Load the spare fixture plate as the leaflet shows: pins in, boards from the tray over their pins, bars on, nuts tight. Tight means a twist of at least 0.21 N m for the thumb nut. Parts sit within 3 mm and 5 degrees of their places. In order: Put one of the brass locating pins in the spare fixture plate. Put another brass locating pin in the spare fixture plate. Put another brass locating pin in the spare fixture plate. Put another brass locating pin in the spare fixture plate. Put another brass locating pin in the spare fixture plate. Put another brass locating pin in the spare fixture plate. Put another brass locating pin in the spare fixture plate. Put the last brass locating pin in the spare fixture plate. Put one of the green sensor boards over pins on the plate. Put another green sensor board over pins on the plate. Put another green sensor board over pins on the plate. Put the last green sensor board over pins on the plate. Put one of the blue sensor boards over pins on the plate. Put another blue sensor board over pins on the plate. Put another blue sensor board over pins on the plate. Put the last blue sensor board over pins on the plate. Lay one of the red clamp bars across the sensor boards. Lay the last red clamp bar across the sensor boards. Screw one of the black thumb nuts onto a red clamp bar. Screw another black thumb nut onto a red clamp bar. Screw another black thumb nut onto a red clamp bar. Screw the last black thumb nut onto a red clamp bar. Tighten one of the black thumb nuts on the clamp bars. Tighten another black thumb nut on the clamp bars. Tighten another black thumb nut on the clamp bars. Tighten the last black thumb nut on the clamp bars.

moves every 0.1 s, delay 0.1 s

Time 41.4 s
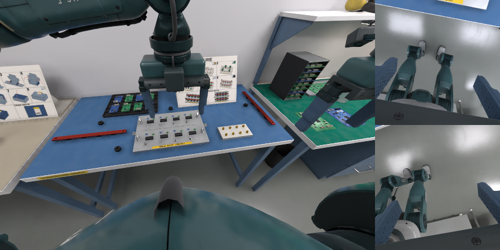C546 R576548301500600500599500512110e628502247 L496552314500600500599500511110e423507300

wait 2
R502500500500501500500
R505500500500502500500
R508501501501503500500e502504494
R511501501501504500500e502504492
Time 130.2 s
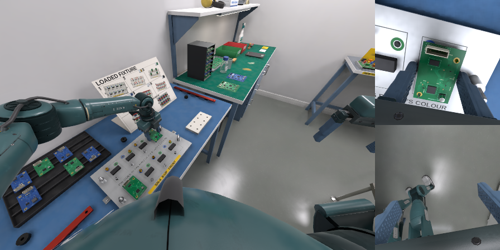C546 R607569305500600500596500472110e637540241 L458630360500600500555500583058e415549304

L500498500
L498491499e497491500
L493483498
L476482492500500500503
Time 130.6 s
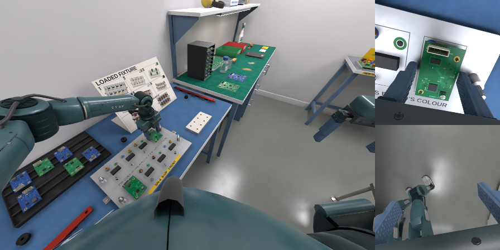C546 R607569305500600500596500472110e637540241 L457627360500600500555500583058e414547304

L459485485
L449489481
L446493479
L445495479
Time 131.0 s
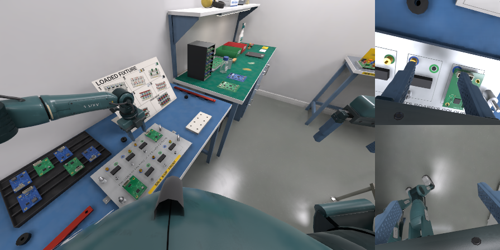C546 R607569305500600500596500472110e637540241 L439621353500600500555500583061e400542296

L444497479
L444498479
L444498479e473495467
L444498479e476495466
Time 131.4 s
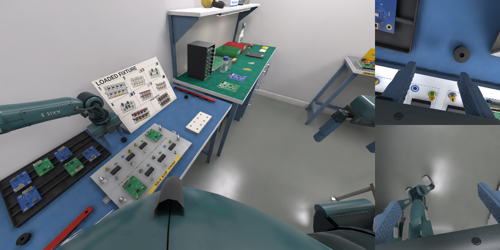C546 R607569305500600500596500472110e637540241 L414619344500600500555500583061e384541281

L444499479500501500500e479498467
L445501479
L445501479
L444502479
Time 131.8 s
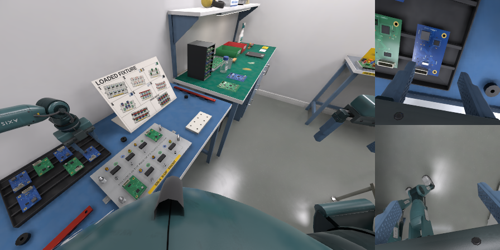C546 R607569305500600500596500472110e637540241 L390619334501600500556499583061e375539266

L444502479
L445503479
L444504479
L446506480
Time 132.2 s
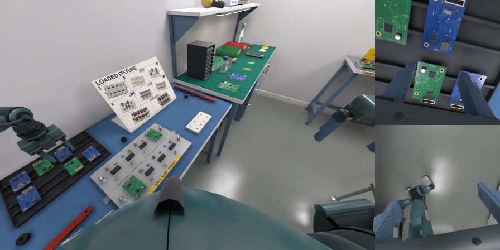C546 R607569305500600500596500472110e637540241 L365620325501600500556500583061e371540255

L448508481
L461511485e500500498
L476513491
L489508497
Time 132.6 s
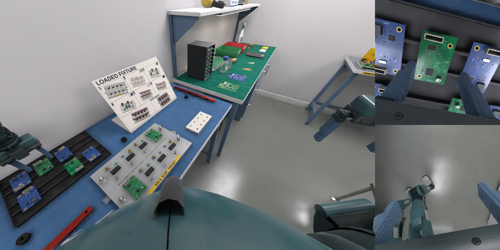C546 R607569305500600500596500472110e637540241 L346624318500600500556500583061e370542251

hold
hold
hold
L501506501
L501511502
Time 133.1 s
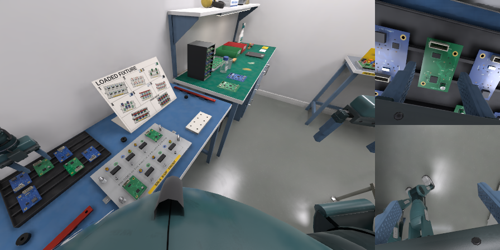C546 R607569305500600500596500472110e637540241 L344626317500600500556500583061e370542252

L501513501
L501512500
L500508500
L500505500500500501460
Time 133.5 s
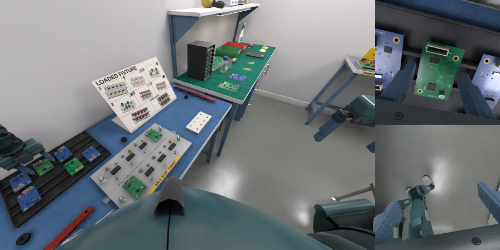C546 R607569305500600500596500472110e637540241 L344631317500600500556500583061e371544254

L500502501500501501460
L500500500500501500460
L500500500500500500490
L501498500500500500490
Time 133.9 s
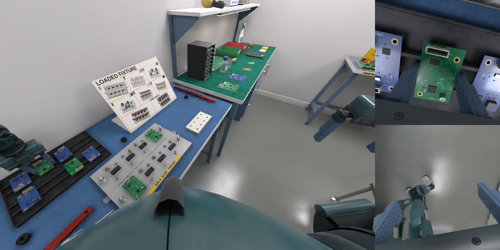C546 R607569305500600500596500472110e637540241 L344632317499600500556500583051e371544255

L506490501500500500490
L515481502
L534480504
L552483506
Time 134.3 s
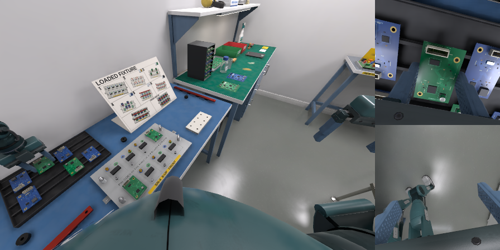C546 R607569305500600500596500472110e637540241 L349627318499600500556500583051e370543252

L561487507
L563491508
L564494508
L564495508500499499500e504496517
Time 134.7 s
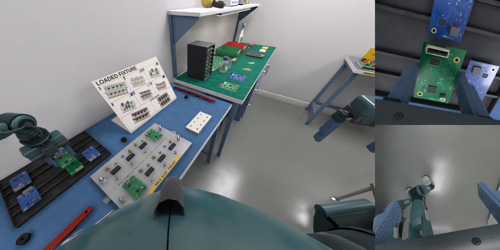C546 R607569305500600500596500472110e637540241 L376622321499600500556500583051e370541250

L565496508e506495523
L565497507
L565499507
L564500508
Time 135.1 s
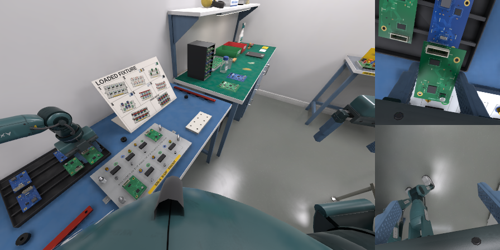C546 R607569305500600500596500472110e637540241 L405620325499600500556500583051e372539260

L563503508
L561505508e523501539
L547510505
L529513503
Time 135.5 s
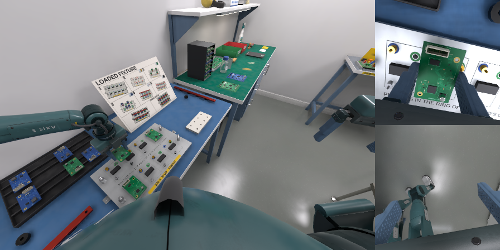C546 R607569305500600500596500472110e637540241 L432621328500600500556500583051e381540276

L513510501
hold
hold
L500500500
hold
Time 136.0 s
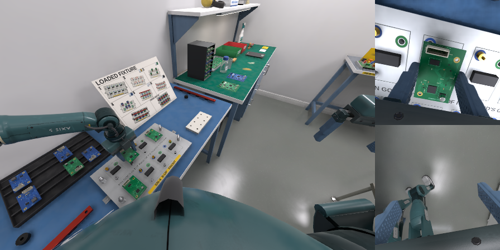C546 R607569305500600500596500472110e637540241 L437625329500600500555500583051e385542282

L500502500
L500505499
L500506499
L500505500
L500504500
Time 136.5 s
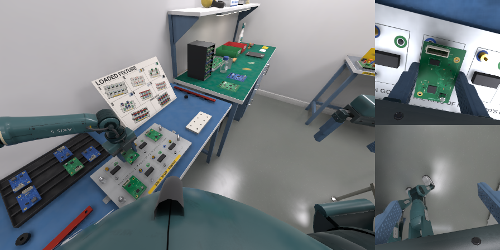C546 R607569305500600500596500472110e637540241 L437626328500600500555500583051e385543282

L500504500
hold
hold
hold
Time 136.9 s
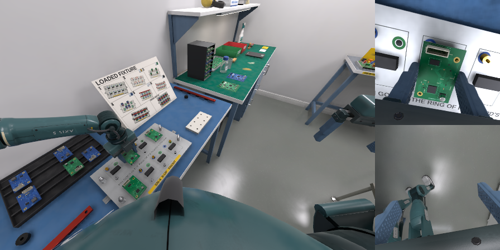C546 R607569305500600500596500472110e637540241 L437628328500600500556500583051e385543282

L500501500
L500503500
L500503500
L500502500
hold
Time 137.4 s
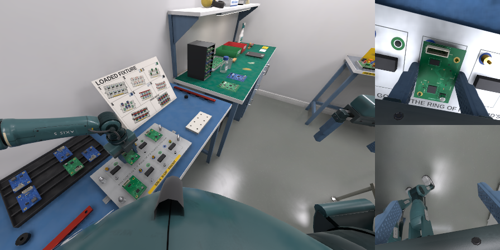C546 R607569305500600500596500472110e637540241 L437629328500600500556500583051e385544282

L500501500500500500515
L500501500500500500507
hold
hold
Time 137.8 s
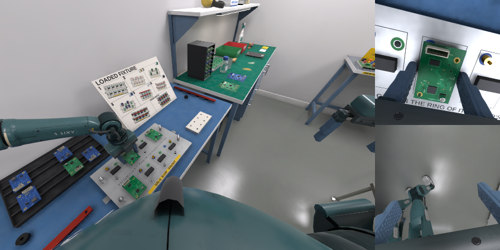C546 R607569305500600500596500472110e637540241 L437629328500600500556500583058e386544282

L500498500
L498489500
L492480499
L473479496500500500503
L453483492
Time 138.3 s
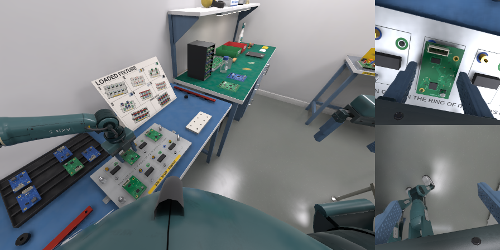C546 R607569305500600500596500472110e637540241 L435625328500600500556500583058e384542280

L442489490
L438494489e479494461
L438498489
L437501490
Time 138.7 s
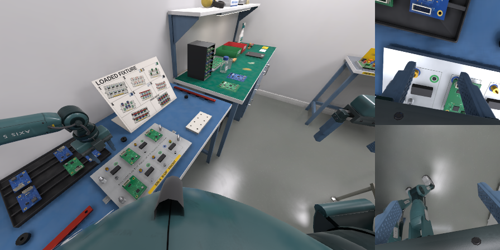C546 R607569305500600500596500472110e637540241 L412619324500600500556500583061e374539264

L437505490
L441509490500501500500
L456513492
L473515495
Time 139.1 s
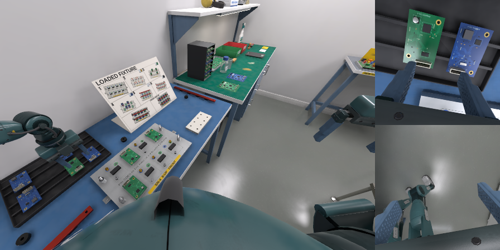C546 R607569305500600500596500472110e637540241 L385622320500600500556499583061e370540250

L487511498
hold
hold
hold
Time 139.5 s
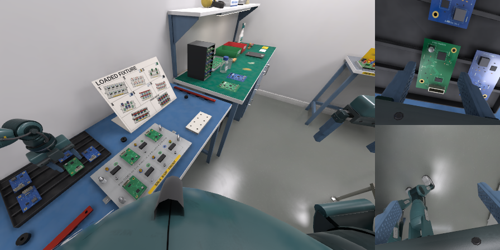C546 R607569305500600500596500472110e637540241 L377626318500600500556499583061e369541249

hold
L500506499
L500511499
L500513499
